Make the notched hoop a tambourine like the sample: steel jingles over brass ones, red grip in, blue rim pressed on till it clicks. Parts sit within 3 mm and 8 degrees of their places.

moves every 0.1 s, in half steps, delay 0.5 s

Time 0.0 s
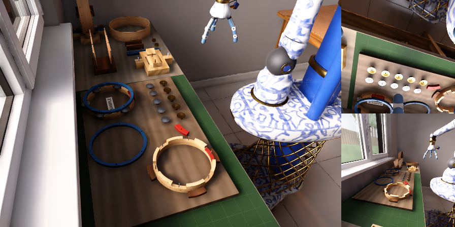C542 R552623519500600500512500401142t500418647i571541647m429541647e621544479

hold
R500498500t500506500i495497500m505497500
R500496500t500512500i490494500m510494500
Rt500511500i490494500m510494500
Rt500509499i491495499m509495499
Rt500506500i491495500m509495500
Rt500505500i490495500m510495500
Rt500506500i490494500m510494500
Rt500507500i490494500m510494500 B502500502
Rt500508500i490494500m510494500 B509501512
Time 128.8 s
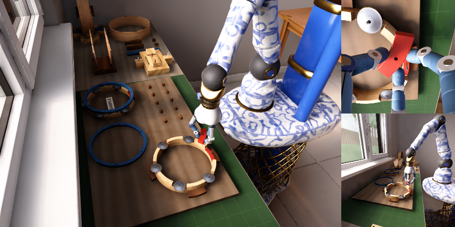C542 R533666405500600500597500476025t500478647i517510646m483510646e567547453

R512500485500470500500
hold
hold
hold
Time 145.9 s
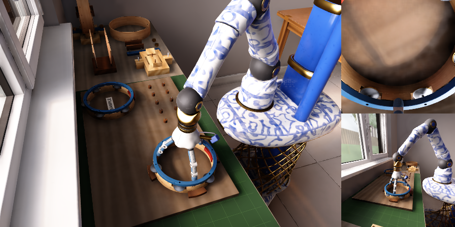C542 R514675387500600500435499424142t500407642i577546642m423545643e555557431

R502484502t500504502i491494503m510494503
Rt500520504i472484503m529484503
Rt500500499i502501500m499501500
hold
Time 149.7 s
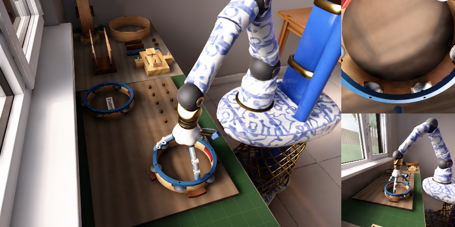C542 R514671388500600500435500424142t500402637i588550635m412551635e557556433

R500516500
R500518500
R500514500
R500508500t500500499
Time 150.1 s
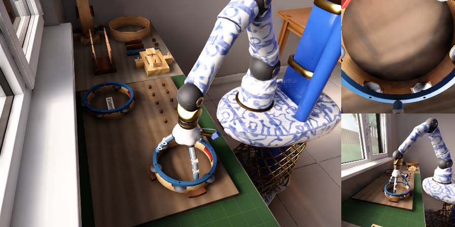C542 R514671388500600500435500424142t500416645i576543643m424544644e557556433

hold
hold
hold
Rt500495498i505503498m494503498
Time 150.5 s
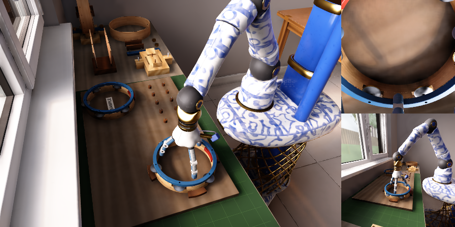C542 R514674388500600500435500424142t500419647i570540647m430540647e555557432

Rt500492496i506504497m494503497
Ri506504497m494503497
Rt500495498i506504497m494503497
Rt500498499i506503496m494504496
Rt500498499i506503496m494504496
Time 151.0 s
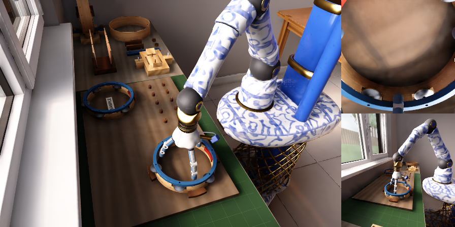C542 R514675388500600500435500424142t500419646i570540647m430541647e555557432

Rt500496498i506503496
Rt500493497m494503496
Rt500492496
Rt500494496
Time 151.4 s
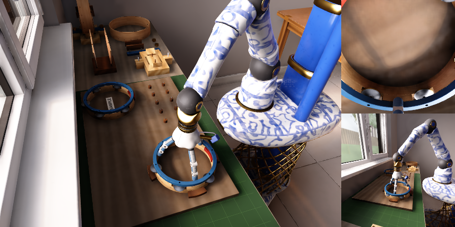C542 R514675388500600500435500424142t500411642i577545643m423544644e555557432

Rt500496497m495504496
Rt500496498
hold
R500498500
R500496500
R500494500
R502492500
hold
R500496500
hold
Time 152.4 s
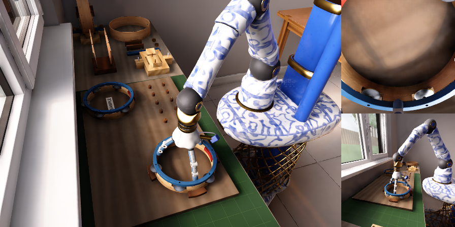C542 R514675388500600500435500424142t500409642i579545642m421545642e555557432

hold
R500500500
R500502500
R500504500
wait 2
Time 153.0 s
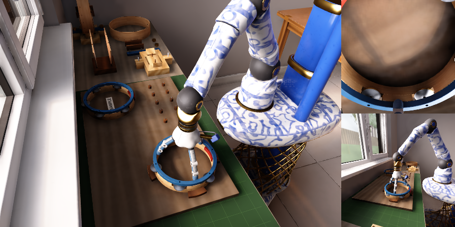C542 R514674388500600500435500424142t500410643i578545642m421545642e555557432

Rt500508503i490494504m511494505
Rt500517504i485492504m516491505
R502496500t500520504i482490504m518489504
R500492500i487492501m513492501
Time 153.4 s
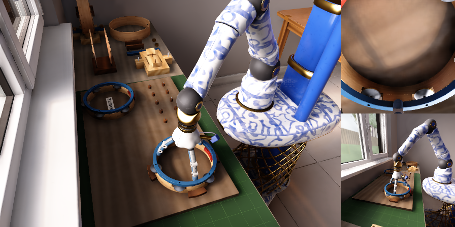C542 R514675388500600500435500424142t500409642i578545642m421545642e555557432

R500478500t500507500i489493500m511494500
R502462500i495497500m505497500
R506440501t500503500i495498500m504498500
R512424499t500504500
R527416495
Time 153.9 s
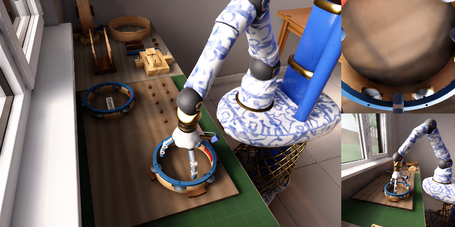C542 R514675388500600500435500424134t500425646i565538646m436537646e555557432

R543416493t500501501i493496501m507496501
R557420490t500501500i500499500m501500500
R564424489i499499500m501499500
R566432489t500503499i503501500m497501500
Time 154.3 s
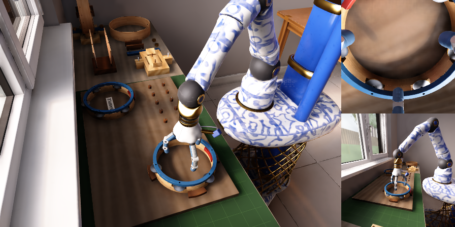C542 R515667388500600500435500424114t500432647i555532646m445532646e559554435

R561438490i502501500m498501500
R551448491
R539462492
R521480496
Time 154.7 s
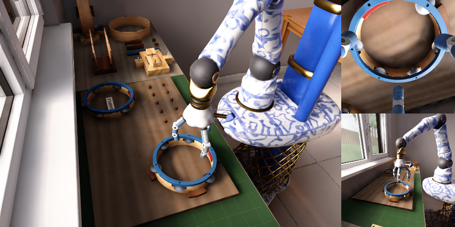C542 R523649386499600499435499424105t500435647i551529647m449529647e570548442

R506494499
hold
hold
hold
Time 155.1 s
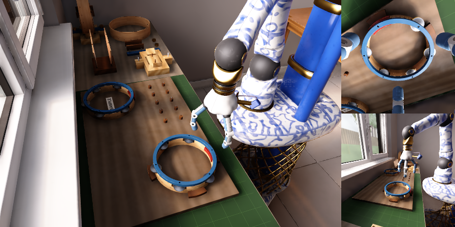C542 R536635384499600500435499424107t500438646i553530647m447531647e579545448

hold
hold
hold
hold
